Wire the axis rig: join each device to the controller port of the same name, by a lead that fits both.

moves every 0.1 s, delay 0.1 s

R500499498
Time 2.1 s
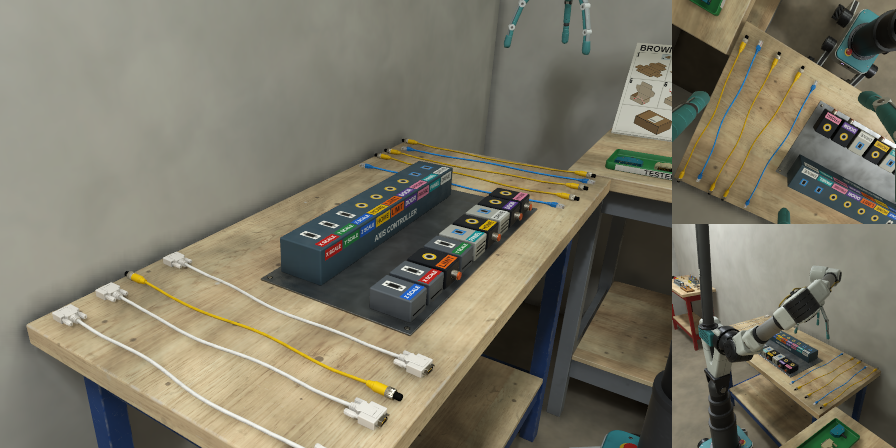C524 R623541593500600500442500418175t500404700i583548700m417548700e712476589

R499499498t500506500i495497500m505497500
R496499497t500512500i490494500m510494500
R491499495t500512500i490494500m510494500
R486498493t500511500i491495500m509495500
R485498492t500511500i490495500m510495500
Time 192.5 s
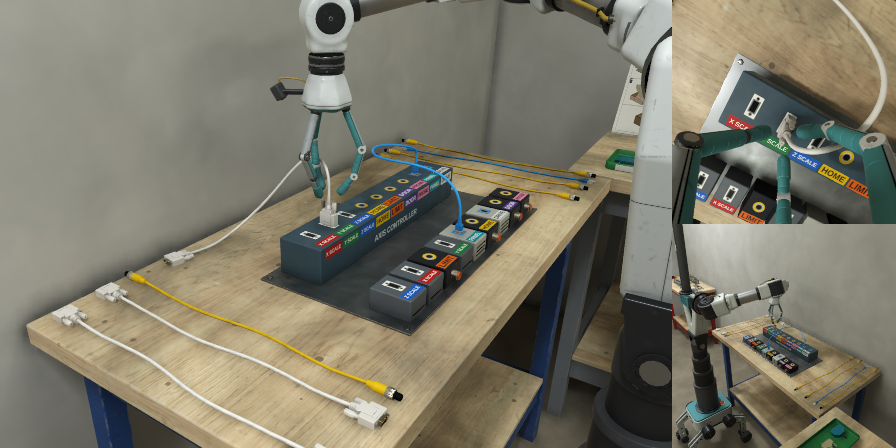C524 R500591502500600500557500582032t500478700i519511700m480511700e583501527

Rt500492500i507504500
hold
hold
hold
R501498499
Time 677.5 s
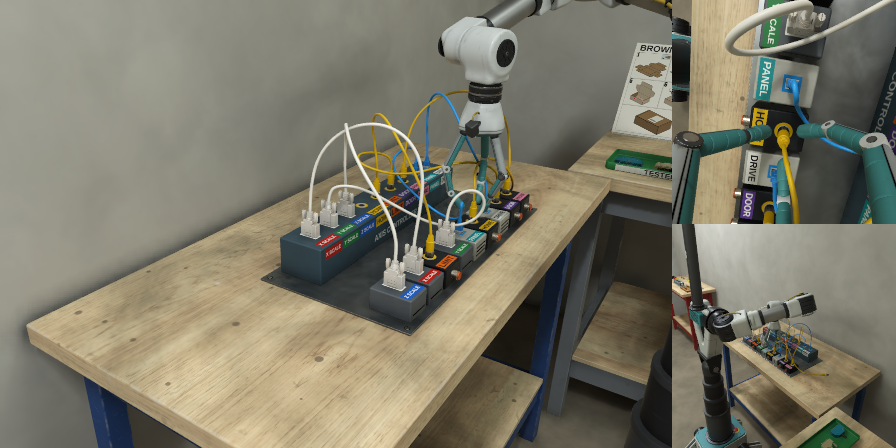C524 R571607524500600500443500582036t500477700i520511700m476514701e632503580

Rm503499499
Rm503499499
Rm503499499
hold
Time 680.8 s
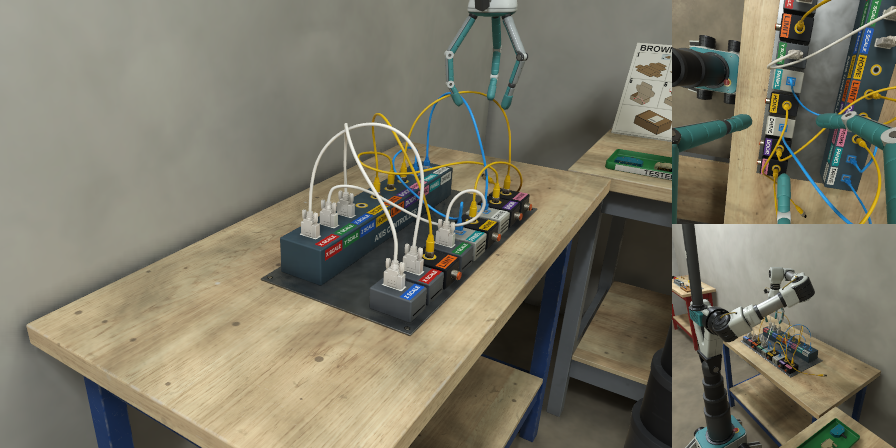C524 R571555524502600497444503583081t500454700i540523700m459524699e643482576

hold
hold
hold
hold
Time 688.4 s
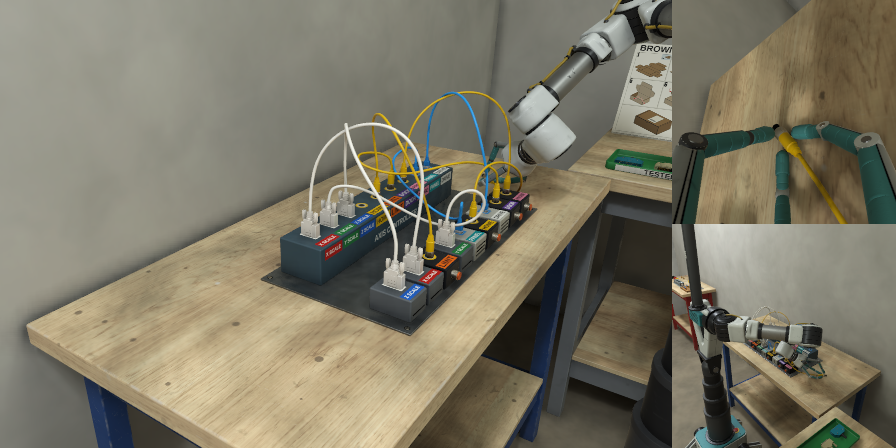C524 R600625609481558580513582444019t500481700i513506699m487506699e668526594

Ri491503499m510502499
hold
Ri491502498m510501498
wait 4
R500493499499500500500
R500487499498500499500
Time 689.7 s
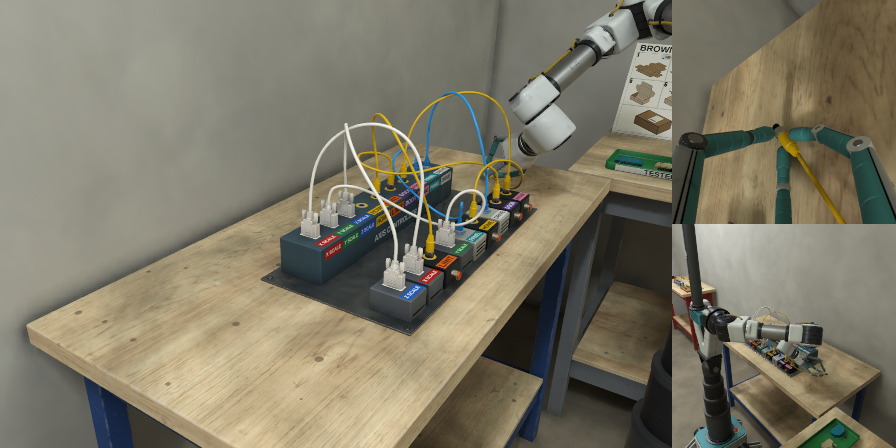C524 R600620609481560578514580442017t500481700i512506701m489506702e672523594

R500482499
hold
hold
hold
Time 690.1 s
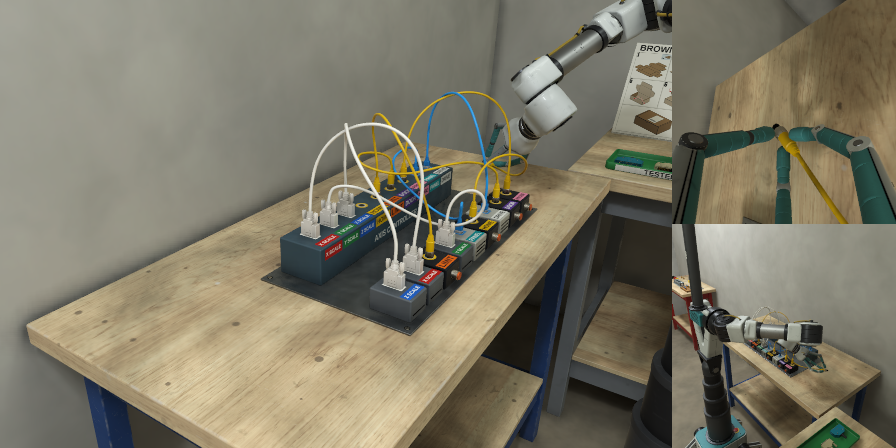C524 R600614609482563576515578439017t500481700i512506701m489506702e676519594

hold
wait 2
R499490498499502500500
R497480497498503500500
R493461495496506499500
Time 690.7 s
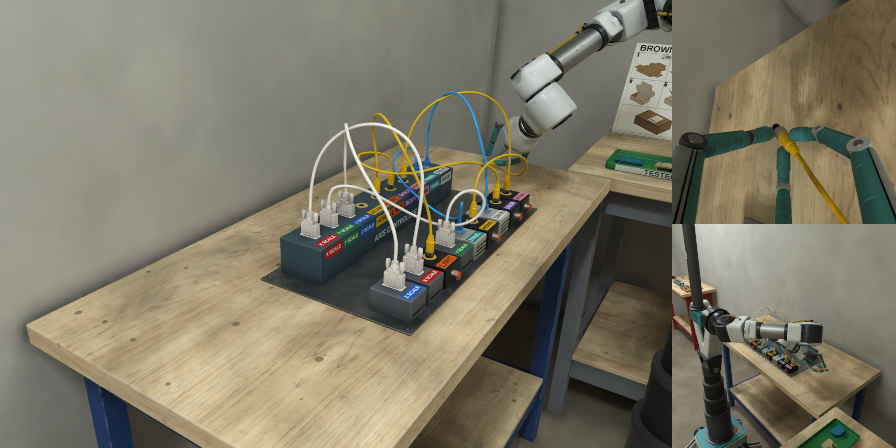C524 R600614609482563576515578439017t500481700i512506701m489506702e676519594

R490445493495507499500e502475497
R488432491493509499500
R486426489492509499500
R485425485491508499500
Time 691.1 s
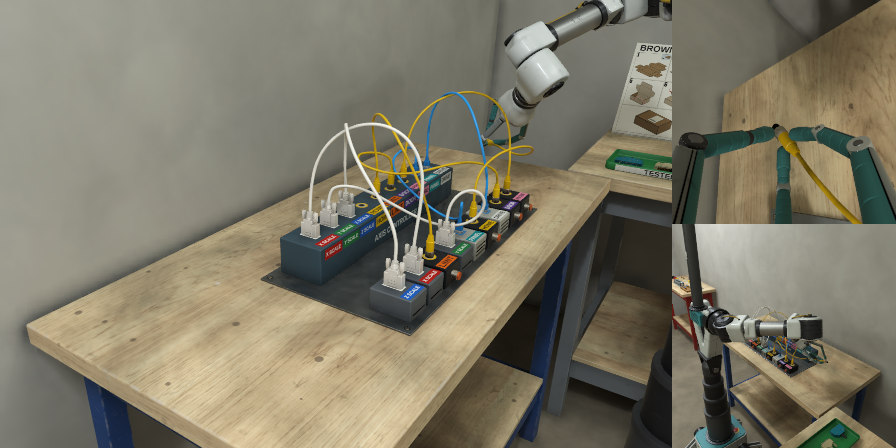C524 R597597607489567573510574433017t500481700i512506701m489506702e677513594

R483425482490507499500e496469494
R482426479489505499500e494470493
R480426477488503499500e492470492
R480427475487502499500e491471491
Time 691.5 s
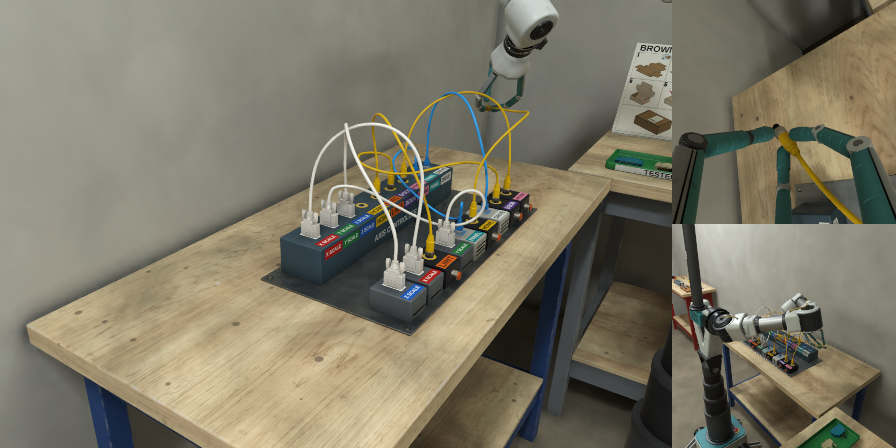C524 R593575602495575566505566425017t500481700i512506701m489506702e675503592

R478428475487501499500e488471490
R475432475487499499500
R470437475487495499500
R461448476487487498500
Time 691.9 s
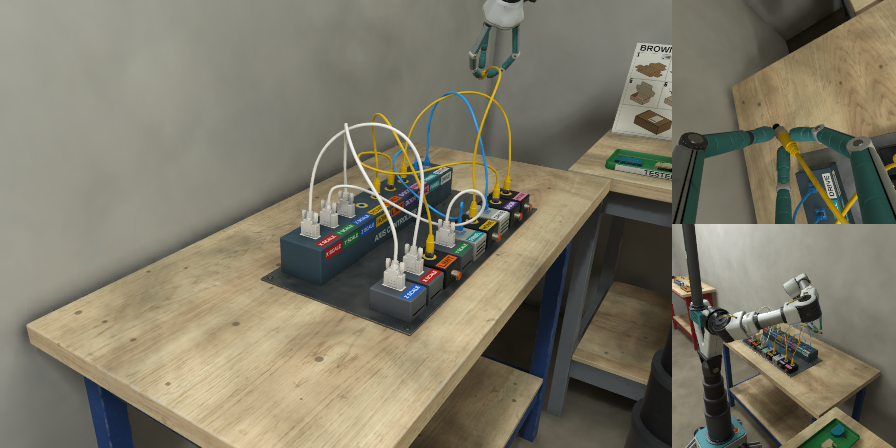C524 R586554594496584554506555416017t500481700i512506701m489506702e671493589

R451458477488480498500
R442467479488473497500
R436473479488469497500
R435477479489467496500
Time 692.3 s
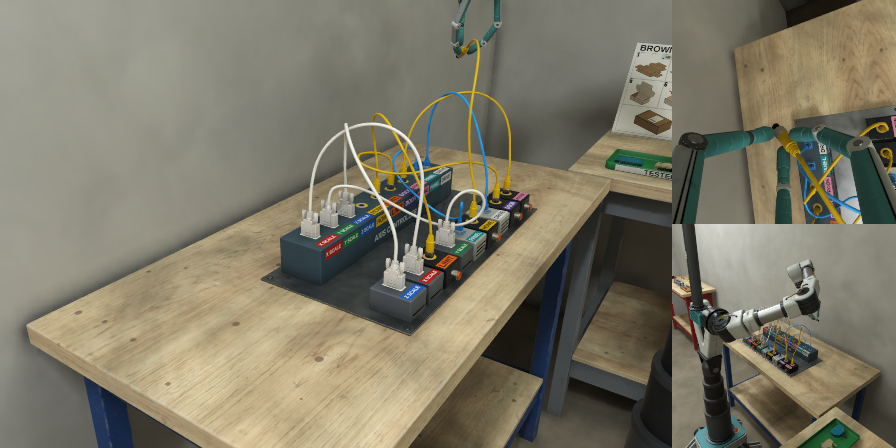C524 R570541586489591541525542413017t500481700i512506701m489506702e662488585

R438482478490466496500
R447487475491465495500
R455492471492464495500
R463497469494463495500e470504490
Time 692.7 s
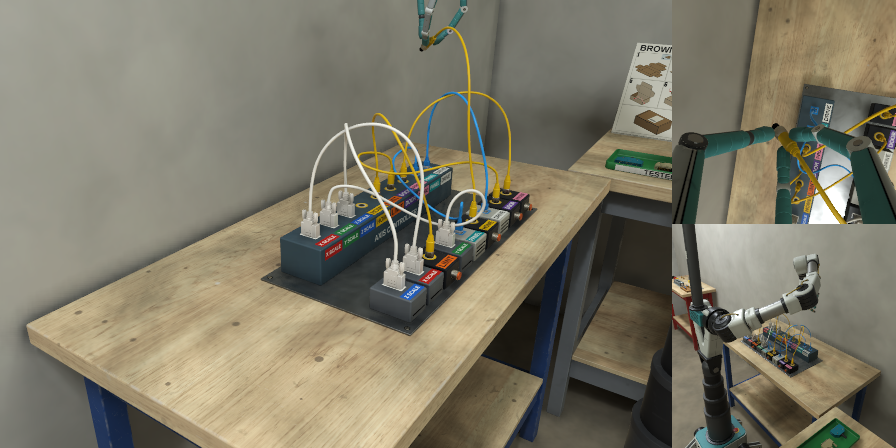C524 R551536579483595524558530424017t500481700i512506701m489506702e649488582

R467500467495463495500
R469501466496463494500
R471502467496465494500
R479501475497475496500
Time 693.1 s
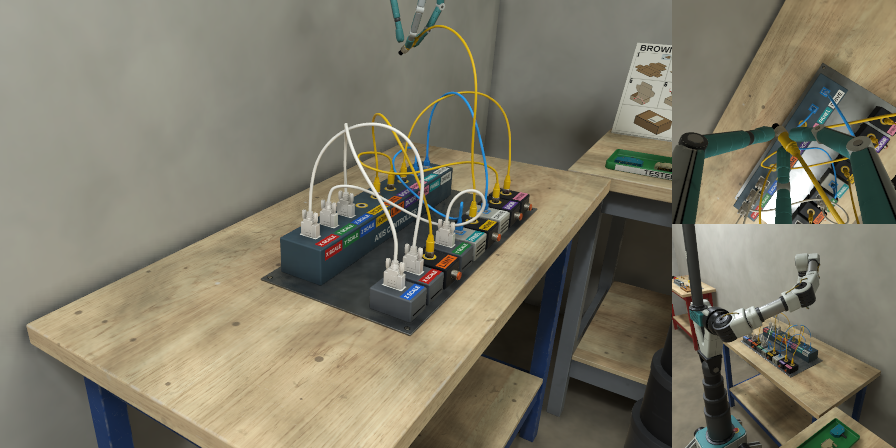C524 R540536568482598511584521451017t500481700i512506701m489506702e638489578

R488500485
R496499493499494500500
hold
hold
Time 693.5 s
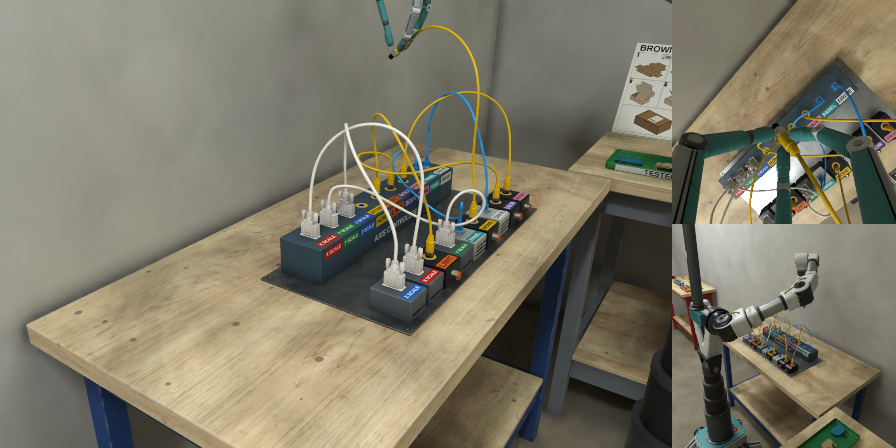C524 R536537563483598506592518466017t500481700i512506701m489506702e632490575

hold
hold
R492499488500489498500
R482501478499478495500
R475502469499469493500
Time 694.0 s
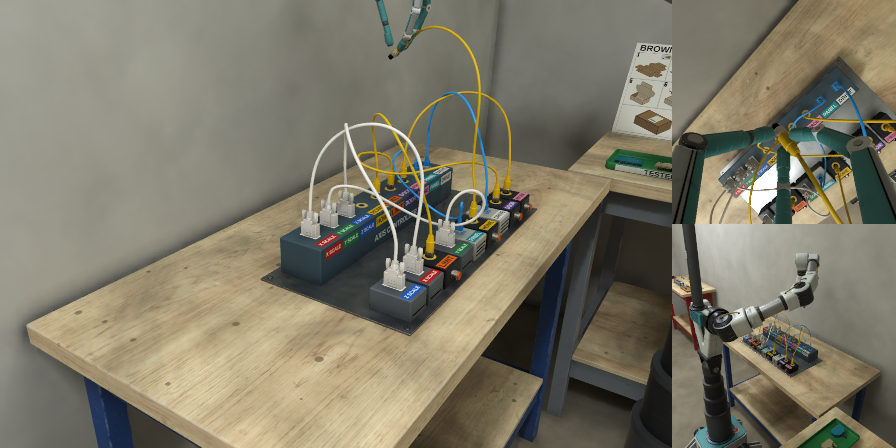C524 R535537563483598506593518468017t500481700i512506701m489506702e632490575

R474503466500465492500
R478503466500464492500
R484503468501464492500
R487503470502464493500
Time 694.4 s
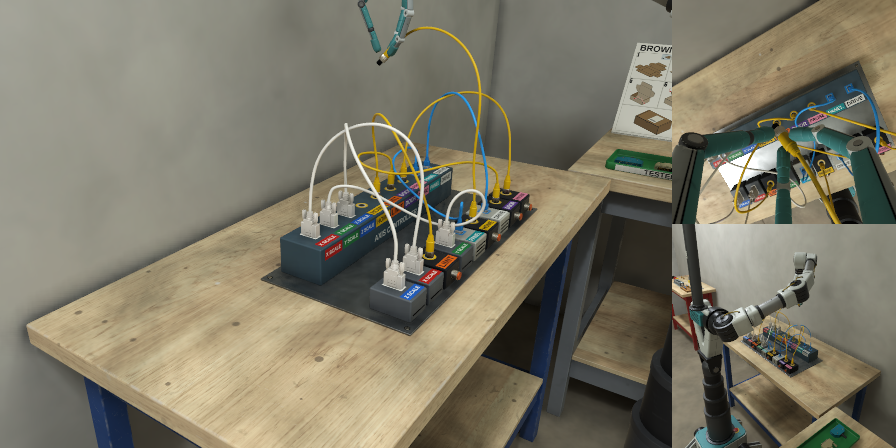C524 R528538553490600500600510502017t500481700i512506701m489506702e620491567

R489503471502464493500
R491503471503464493500
R491504471504464493500
R492504470505463493500
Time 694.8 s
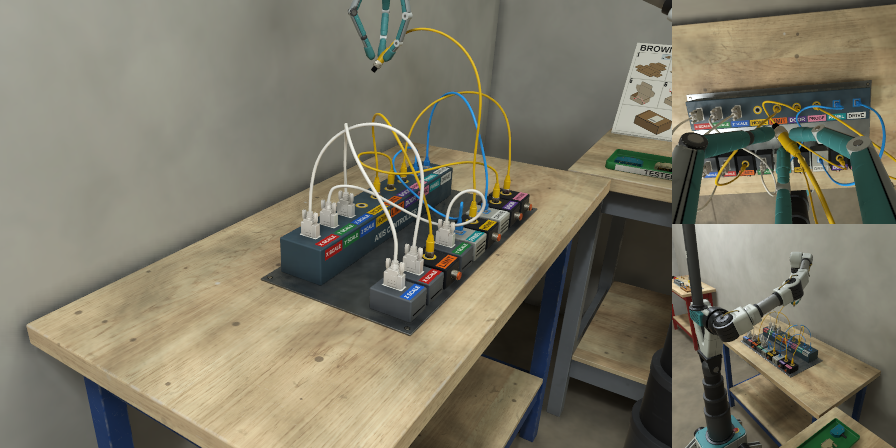C524 R525540544498600500592502539017t500481700i512506701m489506702e611492558

R492504470505463493500
R493504470506464494500
R493505471506464494500
R493506474508464494500
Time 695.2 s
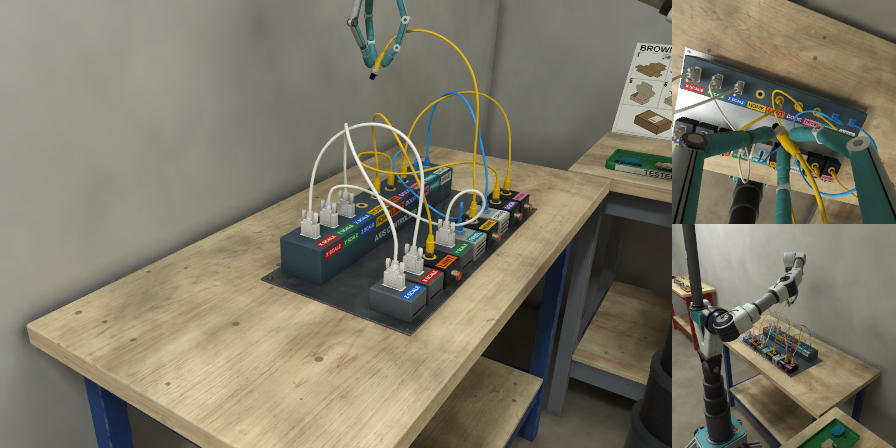C524 R522541536505600505569493572017t500481700i512506701m489506702e604491549

R493507476510465494500
R494508479512465495500
R494509481513466495500
R495511483514466496500
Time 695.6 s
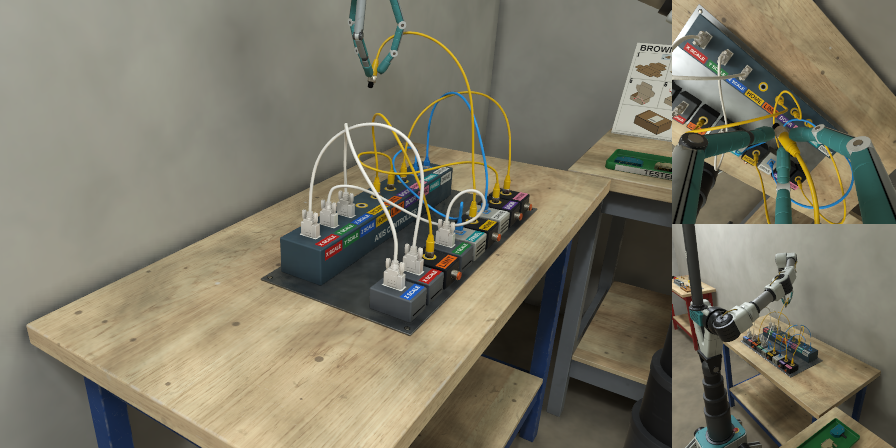C524 R520544530507598518537481591017t500481700i512506701m489506702e599491541

R496512485515466497500
R496512486516467498500
R497511487515469499500
R498508489512474500500
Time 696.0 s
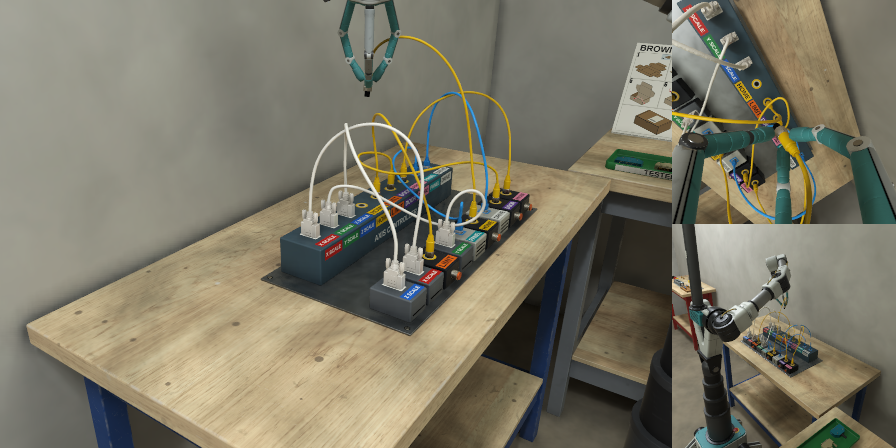C524 R518547526501594535501465594017t500481700i512506701m489506702e598489538

R499506491509481501500
R500503495505488501500
hold
R500500498
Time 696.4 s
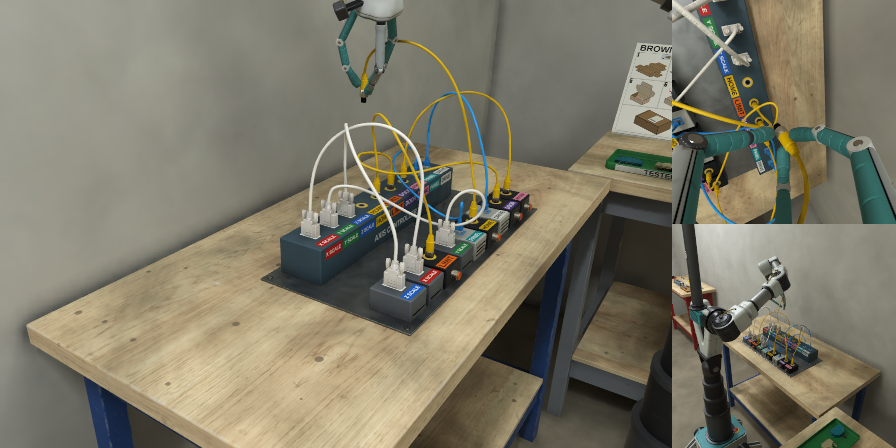C524 R517549524491589544479455587017t500481700i512506701m489506702e599487539

hold
hold
R501505498501500500500
R501512498
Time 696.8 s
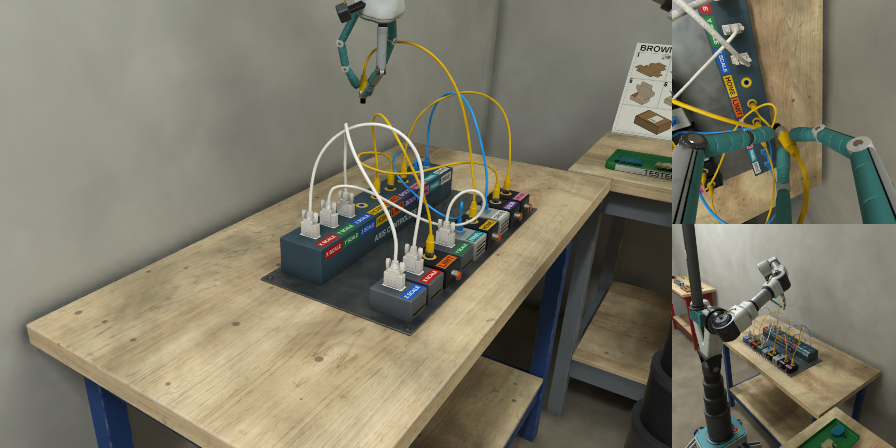C524 R517550524490589545478454586017t500481700i512506701m489506702e600487539

R501525498502499500500
R500536498503499500500
R500545498503498501500
R501549497504498501500
